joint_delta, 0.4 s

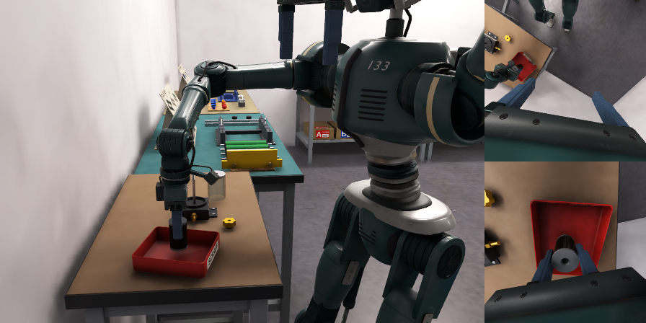R joints 89 26 -110 82 -89 70 -104, 511 -127 76, 0 -1 -100, 33 94 -1, 41. L joints 154 35 -120 95 -41 99 -130, 377 177 487, 0 0 -100, 0 100 0, 110. Torso joints 477. Base. Camera 744 728 527, -40 -86 -31, -91 42 0

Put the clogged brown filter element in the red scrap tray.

R477493493483486480498494 B500500500
